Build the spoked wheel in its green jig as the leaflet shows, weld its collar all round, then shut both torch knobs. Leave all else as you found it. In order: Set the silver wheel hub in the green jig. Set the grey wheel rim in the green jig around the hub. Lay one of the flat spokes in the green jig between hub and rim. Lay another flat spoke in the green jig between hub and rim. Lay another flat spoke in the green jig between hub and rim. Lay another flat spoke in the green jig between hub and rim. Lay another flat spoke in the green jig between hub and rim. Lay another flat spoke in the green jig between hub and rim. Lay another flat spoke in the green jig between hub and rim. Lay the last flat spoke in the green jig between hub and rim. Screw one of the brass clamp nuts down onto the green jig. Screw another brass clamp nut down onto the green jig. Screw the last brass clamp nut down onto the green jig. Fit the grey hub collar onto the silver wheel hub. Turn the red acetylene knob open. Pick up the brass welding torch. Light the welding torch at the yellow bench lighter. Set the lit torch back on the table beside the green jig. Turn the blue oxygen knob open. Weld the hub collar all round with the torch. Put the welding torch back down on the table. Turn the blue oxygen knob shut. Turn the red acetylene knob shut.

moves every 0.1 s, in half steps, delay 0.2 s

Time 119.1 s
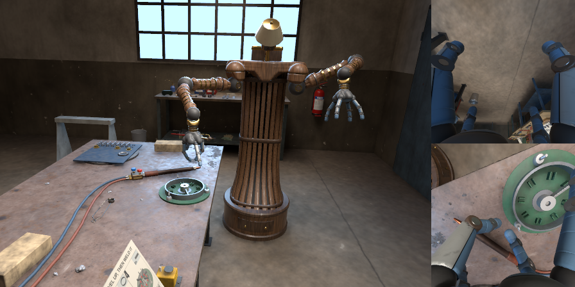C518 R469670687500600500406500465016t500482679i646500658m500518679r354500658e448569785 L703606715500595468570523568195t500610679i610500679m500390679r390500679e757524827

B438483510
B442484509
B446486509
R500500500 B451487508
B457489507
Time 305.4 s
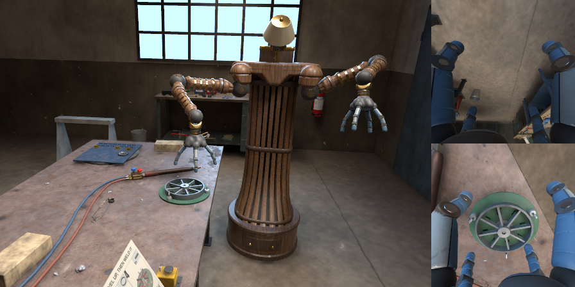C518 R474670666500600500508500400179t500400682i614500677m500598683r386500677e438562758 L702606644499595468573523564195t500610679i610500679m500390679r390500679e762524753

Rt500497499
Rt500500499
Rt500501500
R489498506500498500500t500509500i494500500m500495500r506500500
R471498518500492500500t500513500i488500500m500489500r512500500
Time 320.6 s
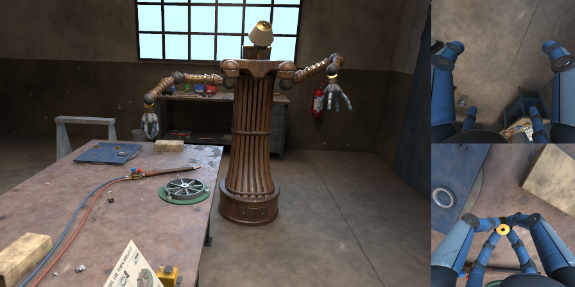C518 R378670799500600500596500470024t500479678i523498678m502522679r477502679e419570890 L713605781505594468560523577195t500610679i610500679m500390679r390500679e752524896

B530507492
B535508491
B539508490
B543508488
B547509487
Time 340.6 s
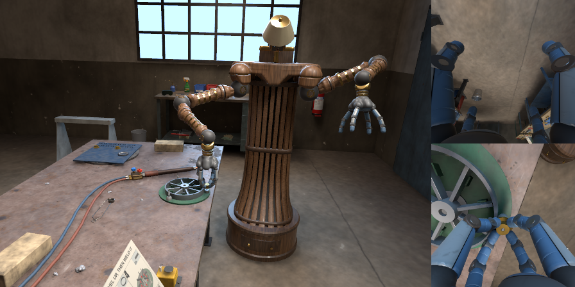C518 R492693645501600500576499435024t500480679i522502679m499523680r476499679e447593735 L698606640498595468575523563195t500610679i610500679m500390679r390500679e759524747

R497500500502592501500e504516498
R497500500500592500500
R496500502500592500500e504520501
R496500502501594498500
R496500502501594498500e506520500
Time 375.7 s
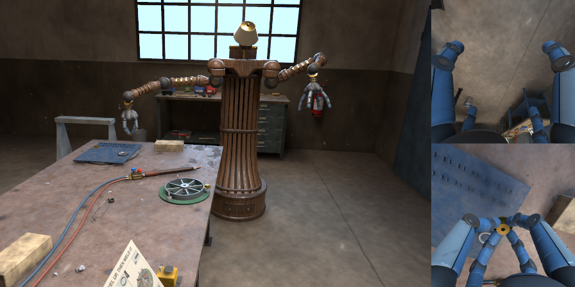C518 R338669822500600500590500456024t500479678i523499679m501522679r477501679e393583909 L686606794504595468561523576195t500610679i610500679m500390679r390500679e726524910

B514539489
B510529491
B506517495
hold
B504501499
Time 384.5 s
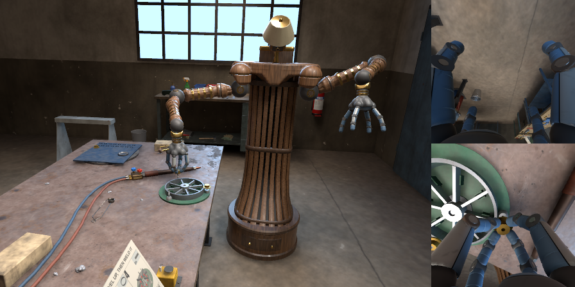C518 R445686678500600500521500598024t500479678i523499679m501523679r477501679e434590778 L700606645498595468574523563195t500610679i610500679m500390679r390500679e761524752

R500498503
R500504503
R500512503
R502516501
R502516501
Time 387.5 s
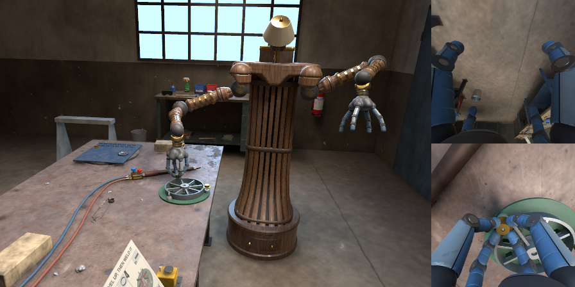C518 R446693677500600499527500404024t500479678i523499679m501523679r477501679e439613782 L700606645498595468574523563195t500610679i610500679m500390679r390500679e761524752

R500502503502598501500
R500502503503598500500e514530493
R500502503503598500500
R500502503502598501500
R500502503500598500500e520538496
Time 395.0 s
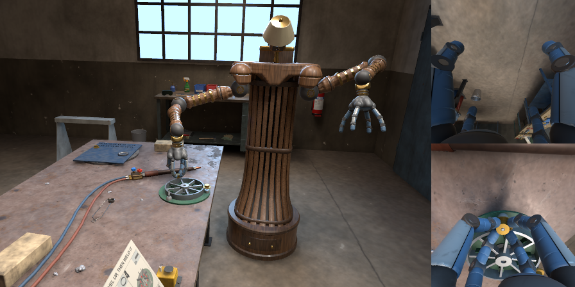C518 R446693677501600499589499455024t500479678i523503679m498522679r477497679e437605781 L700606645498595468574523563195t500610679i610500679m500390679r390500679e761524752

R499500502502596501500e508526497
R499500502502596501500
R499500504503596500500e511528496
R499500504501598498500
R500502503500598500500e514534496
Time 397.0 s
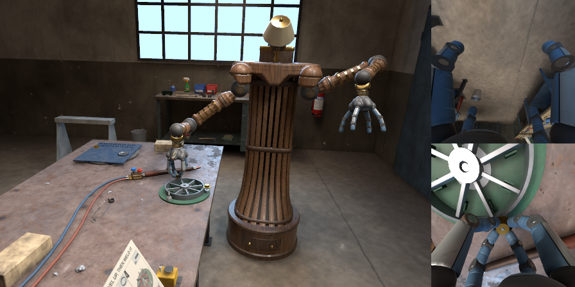C518 R445694678500600500436500577024t500478678i524502678m498522679r477497679e455642780 L700606645498595468574523563195t500610679i610500679m500390679r390500679e761524752

Ri508499502r491502501
Rt500498500r497501500
Ri501500500m500501500
R502500501500490500500r501500500
R502500501500452500500e482476503
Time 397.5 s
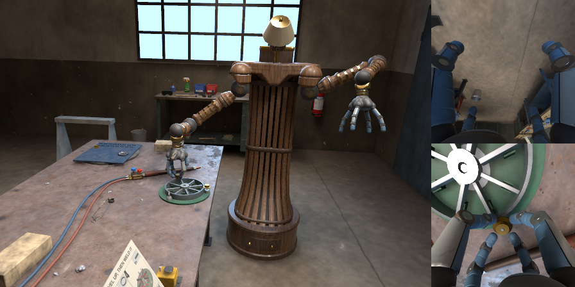C518 R445694678500600500436500577044t500468679i532500679m500532679r468500679e455642780 L700606645498595468574523563195t500610679i610500679m500390679r390500679e761524752

R500498503500414500500
R500496503500400500500e469456505
R500498503498398499500
R499498502498398499500e475458502
R499498502500400500500
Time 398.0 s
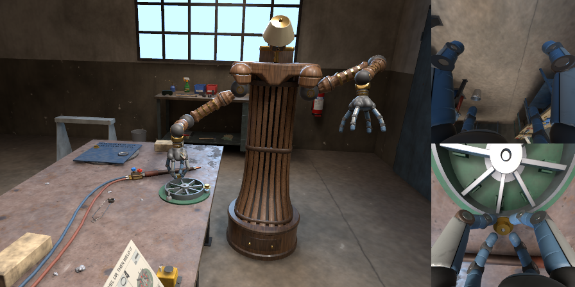C518 R445694678500600500401500513043t500469679i531500679m500532679r469500679e449633781 L700606645498595468574523563195t500610679i610500679m500390679r390500679e761524752

R499498502500400500500e477458499
R502498501498402499500
R500498503500404500500e481462497
R500498503500404500500
R502498501501404498500
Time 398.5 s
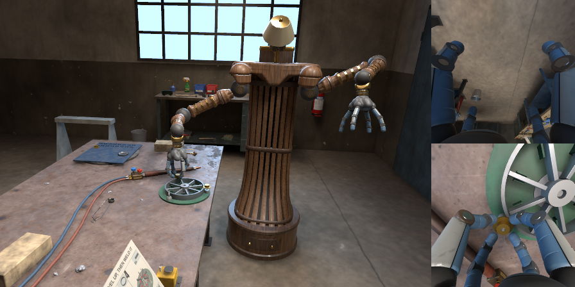C518 R445694678500600500426500433043t500469679i531500679m500532679r469500679e444624782 L700606645498595468574523563195t500610679i610500679m500390679r390500679e761524752

R502498501501404498500e487464491
R500498500498404499500
R499496502498404499500
R500498503500404500500e490468494
R502498501500404500500
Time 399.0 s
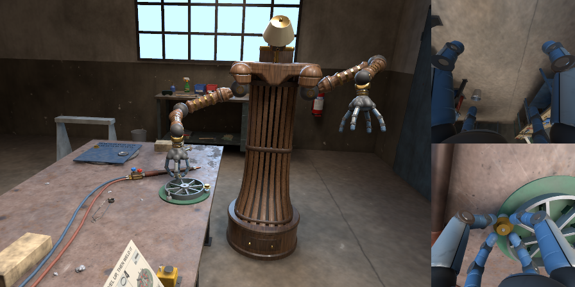C518 R445694678500600500510500400043t500469679i531500679m500532679r469500679e440615782 L700606644498595468574523563195t500610679i610500679m500390679r390500679e761524752

R500498503500404500500e491468492
R500498503500402500500
R500496500500402500500
R502498501500404500500e494474492
R500498503500408500500
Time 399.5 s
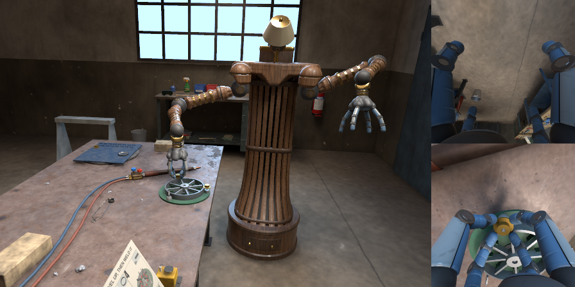C518 R445694678500600500586500450043t500469679i531500679m500532679r469500679e437606780 L700606645498595468574523563195t500610679i610500679m500390679r390500679e761524752

R500498503500408500500
R502498501498408499500e497480492
R502498501498408499500
R499498502500408500500
R502498501500408500500e498480487
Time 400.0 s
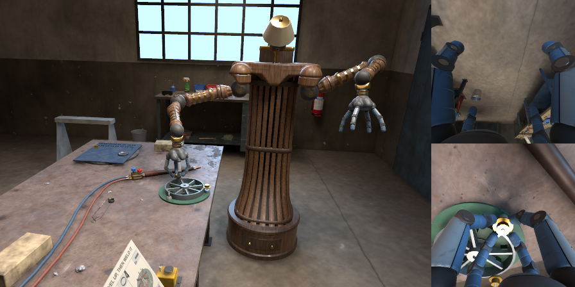C518 R445694678500600500593500536043t500469679i531500679m500532679r469500679e436600779 L700606645498595468574523563195t500610679i610500679m500390679r390500679e761524752

R502498501500408500500
R500498503499408502500e497478495
R500498503498422499500t500504500i496500500m500495500r504500500
R500498503500460500500i495500500r505500500
R499498502500490500500t500505500i495500500m500495500
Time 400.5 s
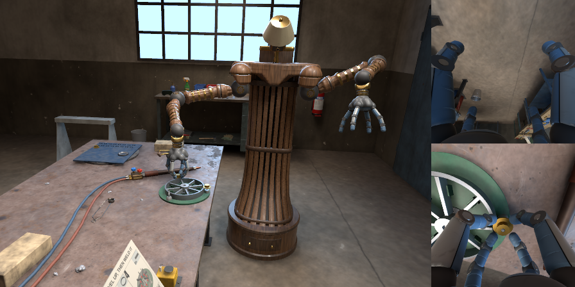C518 R445694678500600500531500595043t500469679i531500679m500531679r469500679e435594777 L700606645498595468574523563195t500610679i610500679m500390679r390500679e761524752

Rt500505500i495500500m500494500r505500500
Ri495500500m500494500r505500500
Rt500505500i495500500m500494500r505500500
Rt500505500i494500499m500500499r506500499
Rt500502500i499500499r502500499
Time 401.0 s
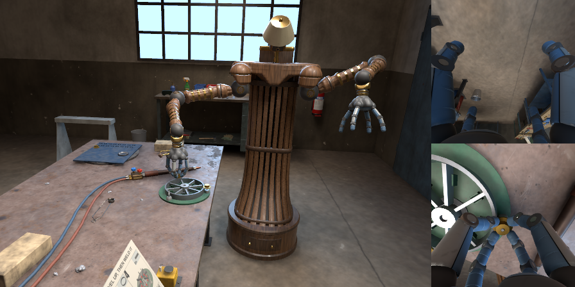C518 R445694678500600500521500598028t500476679i524500679m500524680r475500679e435593777 L700606645498595468574523563195t500610679i610500679m500390679r390500679e761524752

Rt500504498i492500496m500491496r509500496
Rt500509494i484500491m500482492r517499491
Rt500514491i476500487m500475487r524499486
hold
hold
hold
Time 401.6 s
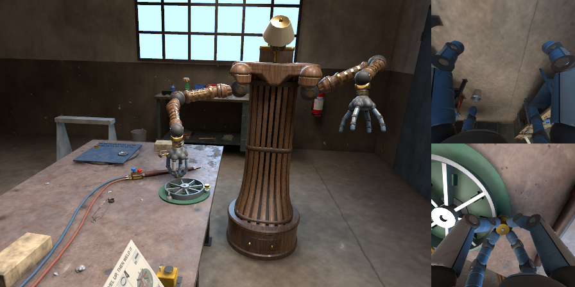C518 R445694678500600500521499598024t500479678i523501679m499522679r476498679e435593777 L700606645498595468574523563195t500610679i610500679m500390679r390500679e761524752

R502500501499540502500
R502500501499580502500
R500502500499592502500e503518503
R499502502499594502500
R499502502499594502500e504522501
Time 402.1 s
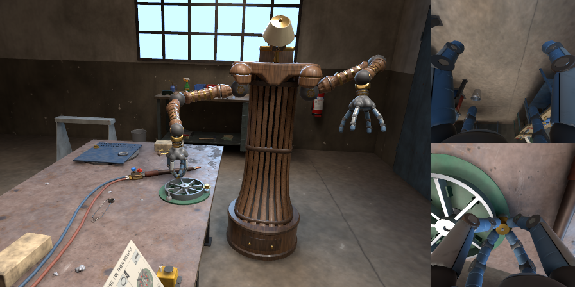C518 R445694678500600501549499587024t500479678i522502679m498522679r476498679e435595778 L700606645498595468574523563195t500610679i610500679m500390679r390500679e761524752

R499502502499594502500
R499502502499596502500e504520501
R499502502500596500500
R499502502502594501500
R499502502500594503500e506522500
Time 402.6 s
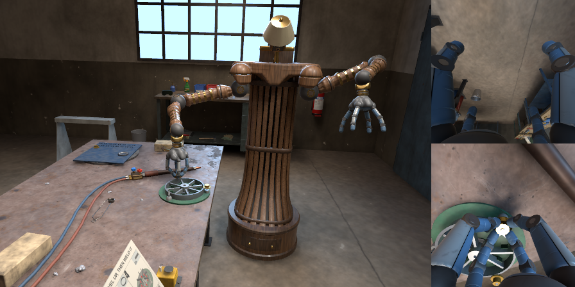C518 R446694678501600500599499517024t500479678i522502679m498522679r476498679e436600779 L700606645498595468574523563195t500610679i610500679m500390679r390500679e761524752

R499502502500596503500
R499502502502596501500
R499502502500598500500e508526499
R497502503502598501500
R497502503502598501500
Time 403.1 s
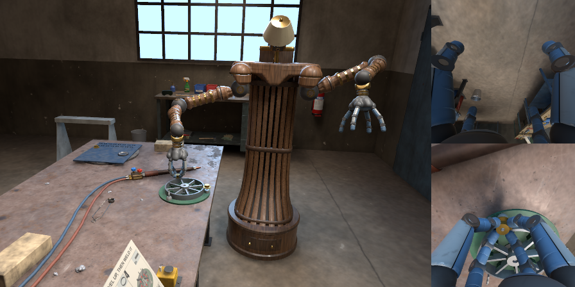C518 R446694678501600500567499426024t500479678i523502679m498522679r476498679e438609781 L700606645498595468574523563195t500610679i610500679m500390679r390500679e761524752

R497502503502598501500e510530498
R497502503502598501500
R497502503502598501500
R497502503500598500500e514532496
R499502504501598498500
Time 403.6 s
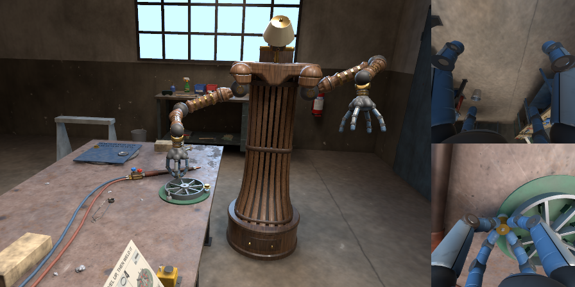C518 R446694677500600499490499401024t500479678i523502679m498522679r476498679e440615782 L700606645498595468574523563195t500610679i610500679m500390679r390500679e761524752

R499502504503598500500
R500502503503598500500e518534492
R500502503501600498500
R499502504500602500500e521538494
R500502503500602500500
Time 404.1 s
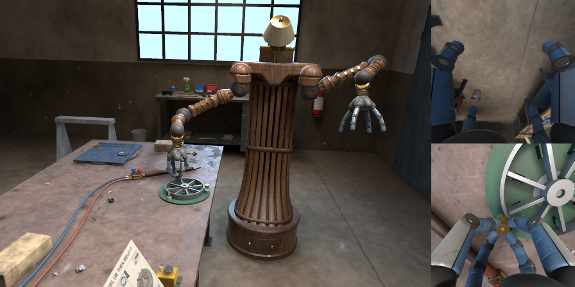C518 R445694677500600500414500449024t500479678i523502679m498522679r477498679e444625782 L700606644498595468574523563195t500610679i610500679m500390679r390500679e761524752

R500502503501602498500e525540490
R500502503501602498500
R500502503500602500500e528540490
R500502503500592500500t500513493i478498487r523502487
R500502503500554500500t500507495i486498491m502486491r515502491
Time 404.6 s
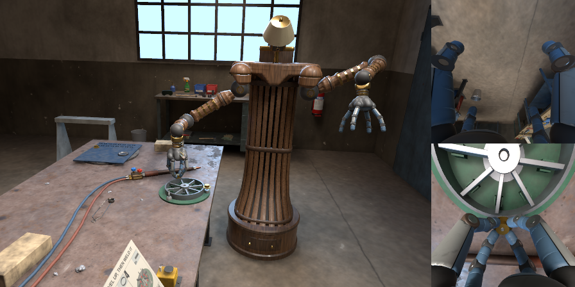C518 R445694678500600500409500542024t500479678i523502679m498522679r476498679e451636781 L700606645498595468574523563195t500610679i610500679m500390679r390500679e761524752

R500502503498518499500t500497499i499498497m502500497r502502497
Rt500491501i508498500m502509500r493502500
R502500501500500500500t500490502i509499501m501510501r492503501
Ri509499501r492502501
Rt500497500i504500500r496501500
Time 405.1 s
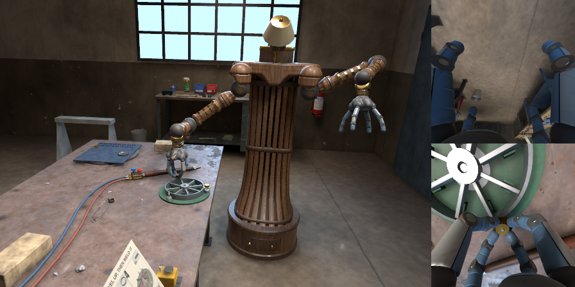C518 R445694678500600500436500577028t500475677i524500678m500523677r476499678e455642780 L700606645498595468574523563195t500610679i610500679m500390679r390500679e761524752

Rt500500499i501500500m500501500r499500500
R500498503500490500500t500501500
R500498503500452500500e483476501
R499498502500414500500
R499498502498400499500e470456504
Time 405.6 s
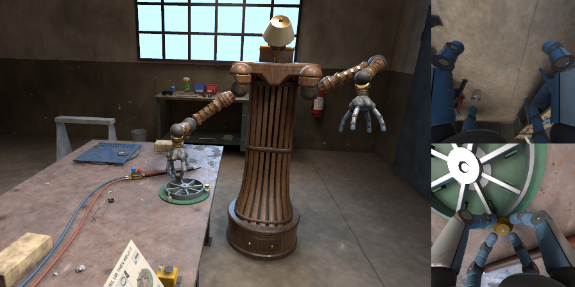C518 R445694678500600500430500571043t500469679i532500679m500532679r468500679e453639780 L700606645498595468574523563195t500610679i610500679m500390679r390500679e761524752

R499498502498400499500
R499496502500400500500e475458502
R502498501500398500500
R502498501501400498500e479458497
R502498501500402497500
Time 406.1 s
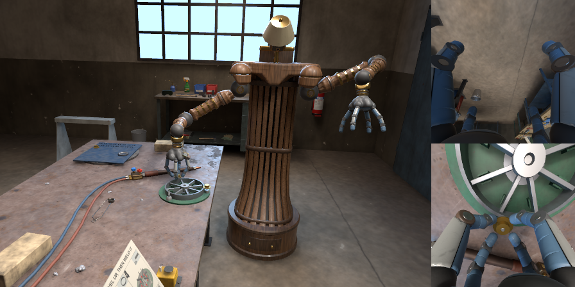C518 R445694678499600500400499494043t500469679i532500679m500532679r468500679e447630782 L700606645498595468574523563195t500610679i610500679m500390679r390500679e761524752

R499498502498404499500e481462497
R499498502500404500500
R500496503500404500500
R502498501500404500500e487466494
R500498503500404500500
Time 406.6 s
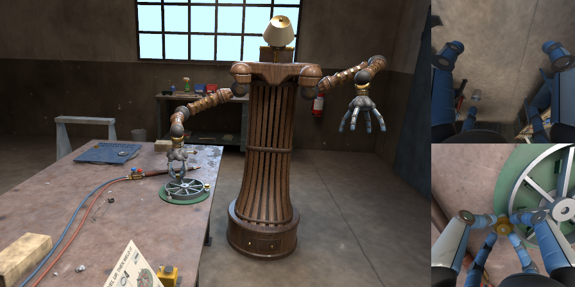C518 R445694678499600500447500415043t500469679i532500679m500532679r468500679e442619782 L700606645498595468574523563195t500610679i610500679m500390679r390500679e761524752

R502498501500404500500
R502498501498404499500e490468494
R502498501501404498500
R499498502500404500500
R499498502500402500500e492472493
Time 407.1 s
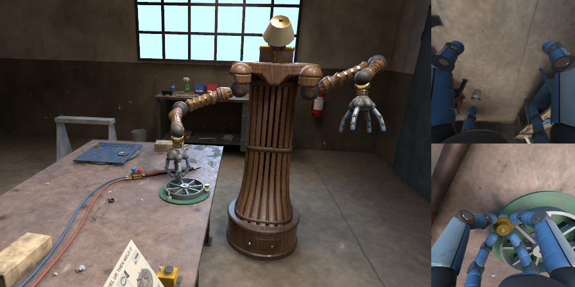C518 R445694678500600500545500411043t500469679i532500679m500532679r468500679e438609781 L700606645498595468574523563195t500610679i610500679m500390679r390500679e761524752

R500498503500404500500
R502496501500406500500
R502498501500408500500e495476490
R500498503500408500500
R502498501498408499500
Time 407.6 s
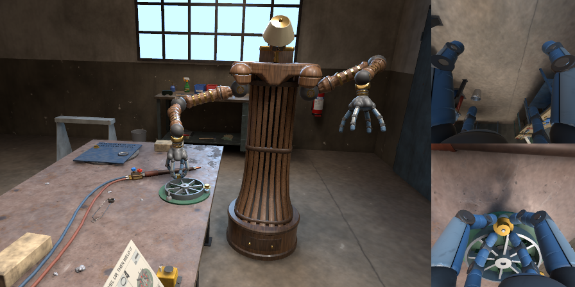C518 R445694678500600500597500474043t500469679i532500679m500532679r468500679e436603780 L700606645498595468574523563195t500610679i610500679m500390679r390500679e761524752

R502498501500408500500e497478492
R499498502500406500500
R502498501500410500500
R500498503500440500500e498486496
hold
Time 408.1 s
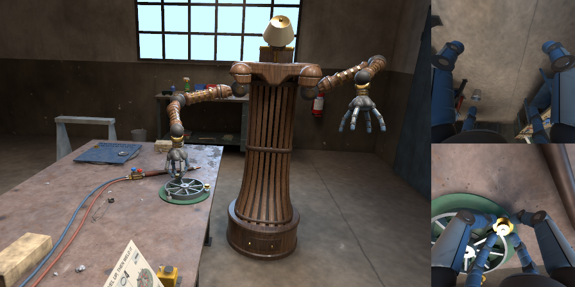C518 R445694678500600500575500566043t500469679i532500679m500532679r468500679e435597778 L700606645498595468574523563195t500610679i610500679m500390679r390500679e761524752

hold
R502500501500500500500
hold
Rt500502500i498500500m500498500r502500500
R500498503t500505500i495500500m500495500r505500500
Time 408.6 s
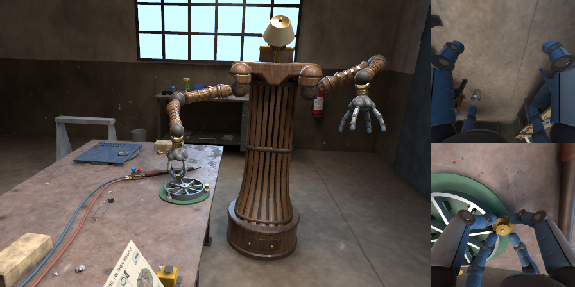C518 R445694678500600500562500579043t500469679i532500679m500532679r468500679e435595778 L700606645498595468574523563195t500610679i610500679m500390679r390500679e761524752

Rt500505500i495500500m500495500r505500500
Rt500505500i495500500m500494500r505500500
Rt500505500i495500500m500494500r501500500
Rt500506500i495500500m500494500
Rt500506500i494500500m500500499
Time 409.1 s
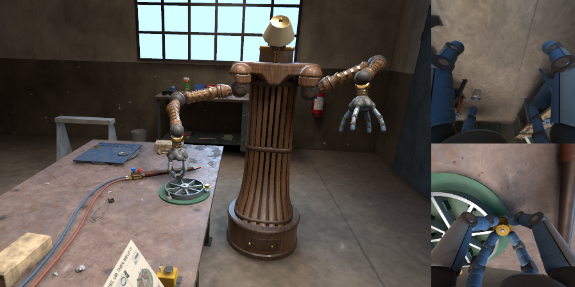C518 R445694678500600500562500579033t500474679i527500679m500527679r473500679e435595778 L700606645498595468574523563195t500610679i610500679m500390679r390500679e761524752

Rt500504500i494500500
Rt500504498i495500497m500493497r505500498
Rt500513492i481499488m500478490r520500490
Rt500522485i468499478m500465479r532500480
Rt500527482i462500473m500460473r538500475
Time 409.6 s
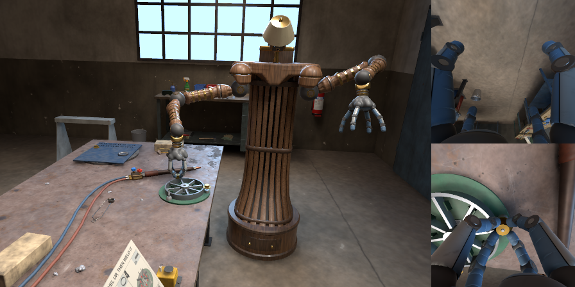C518 R445694678500600500562500579027t500479680i522501680m500525679r473500679e435595778 L700606645498595468574523563195t500610679i610500679m500390679r390500679e761524752

R502502501498502499500
R502500501498532499500t500526483
R502500501499570502500
R502500501499590502500e503518505
R500500503497594500500
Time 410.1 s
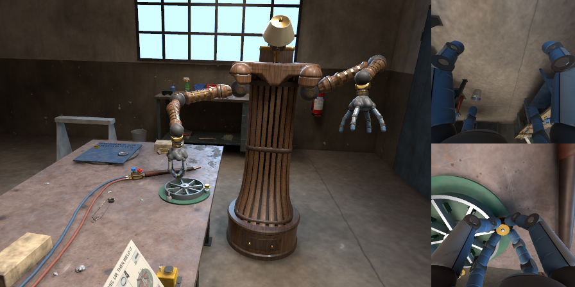C518 R445694678500600501569499572024t500480678i522496679m504523679r476504678e435596778 L700606645498595468574523563195t500610679i610500679m500390679r390500679e761524752

R500500503497594500500
R500500500499592502500e505522504
R500500500499592502500
R500500500499594502500e506522502
R499500502499594502500
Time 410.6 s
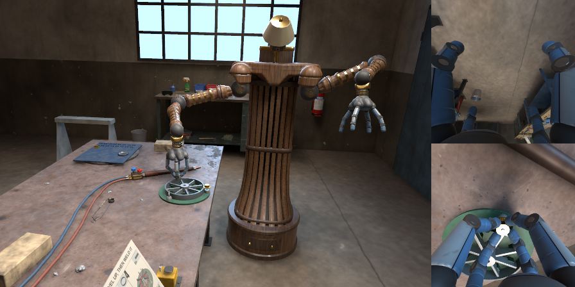C518 R445694678500600501599500484024t500480678i522496679m504523679r476504678e436603780 L700606645498595468574523563195t500610679i610500679m500390679r390500679e761524752

R499502502499596502500
R499500502499596502500e507526501
R499500502500596503500
R499502502502596501500
R499502502502596501500e511530496
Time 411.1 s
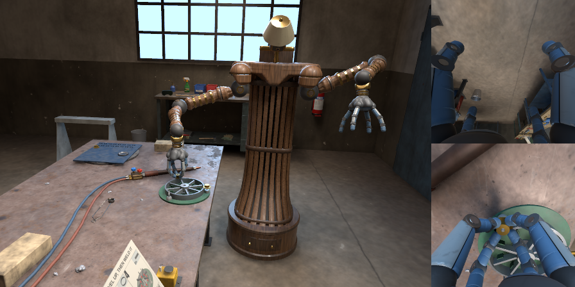C518 R446694678501600500555499416024t500480678i522496679m504523679r476504678e438609781 L700606645498595468574523563195t500610679i610500679m500390679r390500679e761524752

R499502502500598503500
R499502502502598501500e513530498
R497502503502596501500
R497502503502596501500e515532495
R499502502502596501500
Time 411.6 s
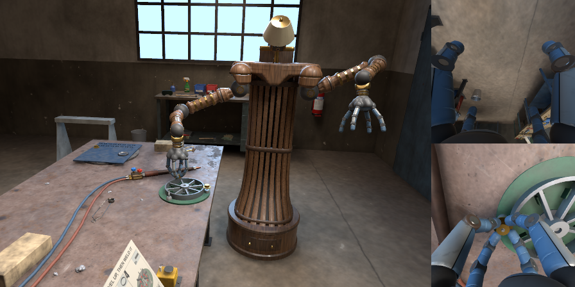C518 R446694678500600499465500406024t500480678i522496679m504523679r476504678e441617782 L700606645498595468574523563195t500610679i610500679m500390679r390500679e761524752

R497502500502582501500
R497500500502546501500e507514492
R496500502
hold
hold
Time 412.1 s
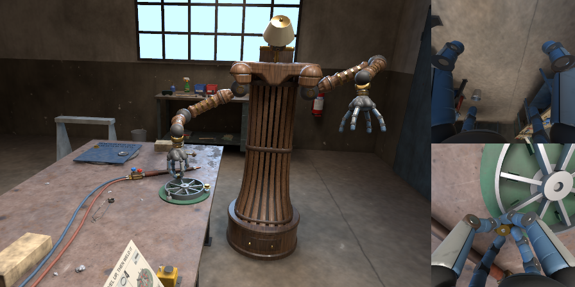C518 R446694678501600500411501454021t500480678i519486677m516521677r479516676e445625782 L700606645498595468574523563195t500610679i610500679m500390679r390500679e761524752

Rt500523485i467509477m489465476r532489479
Rt500512492i480509486m490477486r521489487
Rt500496499i500508497m490497497r502490498
Rt500488501i512508501m490510501r491490502
Rt500487502i514510503m489513502r488489503
R499498504500500500500t500488502i512509503m491513503r488491503
Rt500497500i505509501m491506501r495491501
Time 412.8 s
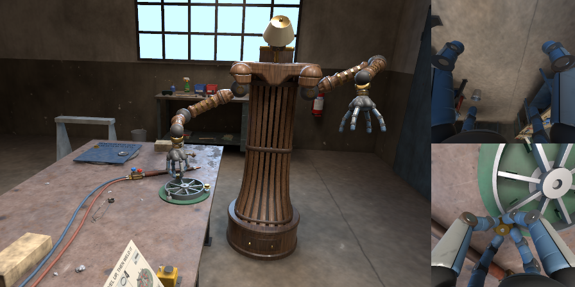C518 R445694677500600500411500455032t500473678i526490677m509525677r474509677e444625782 L700606644498595468574523563195t500610679i610500679m500390679r390500679e761524752

Rt500501500i500506500m494501500r500494500
Ri498503500m497498500r502497500
hold
hold
hold
hold
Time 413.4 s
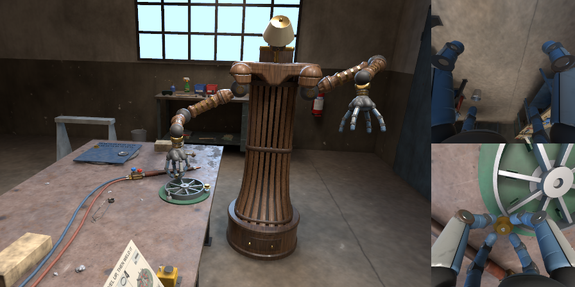C518 R445694678500600500411500455044t500468679i532500679m500532679r468500679e444625782 L700606645498595468574523563195t500610679i610500679m500390679r390500679e761524752

hold
hold
R500500500
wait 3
R500484503
R500466503
R502444501
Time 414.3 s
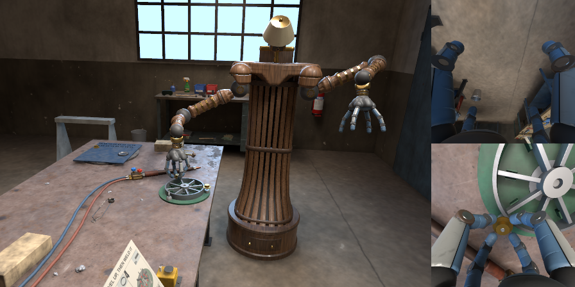C518 R445695677500600500411500455044t500468679i532500679m500532679r468500679e444625782 L700606645498595468574523563195t500610679i610500679m500390679r390500679e761524752

R502428501e485464493
R502422501e484460491
R500426503e487464491
R502442501
R499462502
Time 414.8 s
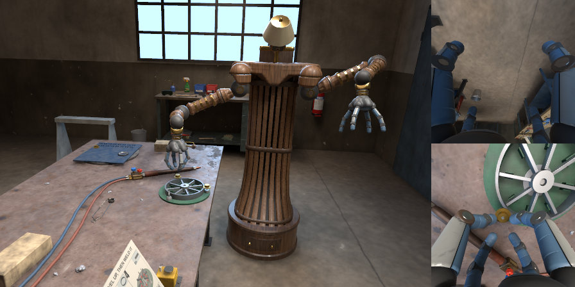C518 R445679678500600500411500455044t500468679i532500679m500532679r468500679e441618782 L700606645498595468574523563195t500610679i610500679m500390679r390500679e761524752

R500482500
hold
hold
hold
R500498503 B499500500
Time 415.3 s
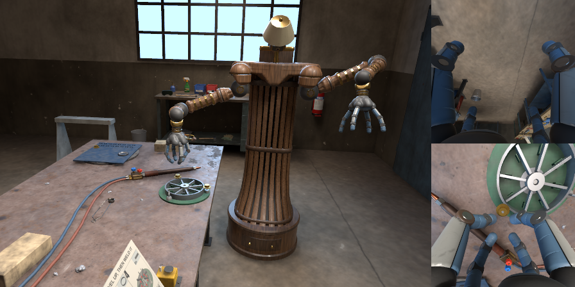C518 R445670677500600500411500455044t500468679i532500679m500532679r468500679e440614781 L700606645498595468574523563195t500610679i610500679m500390679r390500679e761524752

B493498500
B485495501
B477493502
B469491502
B461488501
B455486502
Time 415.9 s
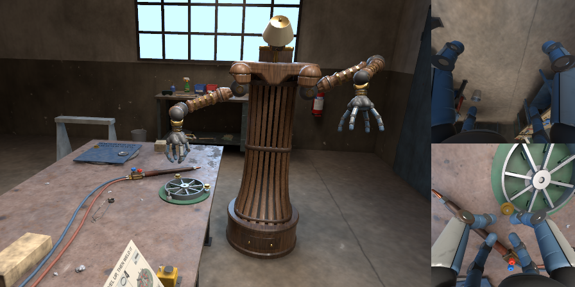C518 R445670683500600501411500455044t500468679i532500679m500532679r468500679e439614786 L700606650498595468574523564195t500610679i610500679m500390679r390500679e761524759

B450485503
B445484503
B441482503
B438481503
B436480503
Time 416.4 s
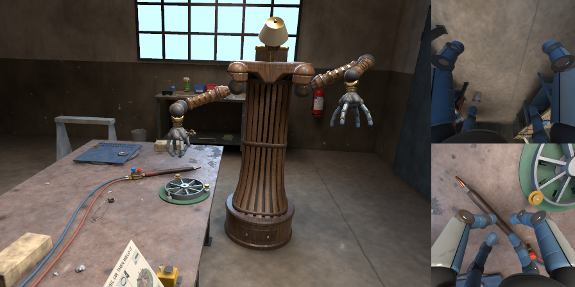C518 R443670708500600500411500454044t500468679i532500679m500532679r468500679e436614812 L698606678499595468573523564195t500610679i610500679m500390679r390500679e758524787

B434480503
B434480504
B435480504
B436481503
B439482503
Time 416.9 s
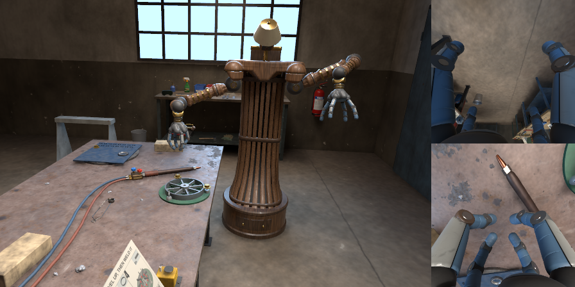C518 R440670743500600500412500453044t500468679i532500679m500532679r468500679e432614846 L695606717499595468572523565195t500610679i610500679m500390679r390500679e754524826

B443483503
B447484503
B452485503
B459487502
B466489502
